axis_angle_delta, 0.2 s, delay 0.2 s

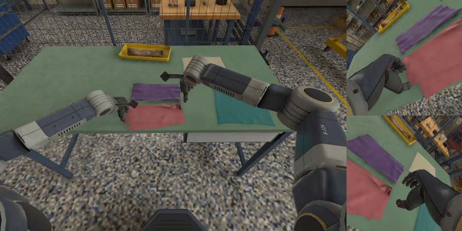R 624 -51 947, -4 -1 -100, 100 8 -4, 52, tips 15 14 124, 21 80 126, 4 81 125, -13 81 122, -27 83 109. L 558 229 878, 0 0 -100, -100 -4 0, 38, tips 15 -20 124, 21 -73 125, 4 -73 125, -12 -74 121, -28 -75 109. Base. Head 0 52. Camera 110 1 1454, 61 0 -79, 0 -100 0

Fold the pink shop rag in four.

right position: 0.0 0.0 0.0; gripper: 5.2; thumb: 0.0 0.0 0.0; index: 0.0 0.0 0.0; middle: 0.0 0.0 0.0; ring: 0.0 0.0 0.0; little: 0.0 0.0 0.0
left position: 0.0 0.0 -0.9; gripper: 3.8; thumb: 0.1 0.0 0.0; index: 0.0 0.0 0.0; middle: 0.0 0.0 0.0; ring: 0.0 0.0 0.0; little: 0.0 0.0 0.0
base: 0.0 0.0 0.0
